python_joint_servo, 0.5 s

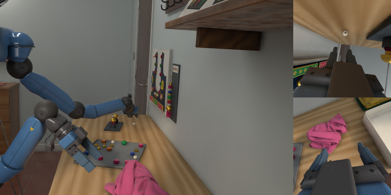R joints 3 10 138 2 -103 -1, 535 -230 146, 70 0 -71, 0 -100 0, 94. L joints 37 45 56 -42 -59 -129, 596 760 77, 16 83 -53, -98 19 0, 30. Torso joints 542. Camera 720 -1113 515, -2 99 -16, 100 3 5
right.servo_j([0.049, 0.172, 2.409, 0.037, -1.800, -0.026])
right.gripper.move(0.094)
left.servo_j([0.642, 0.778, 0.976, -0.734, -1.022, -2.251])
left.gripper.move(0.030)
torso.move(0.542)

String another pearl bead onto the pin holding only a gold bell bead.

right.servo_j([0.049, 0.171, 2.409, 0.037, -1.798, -0.026])
left.servo_j([0.654, 0.802, 0.827, -0.775, -0.924, -2.174])
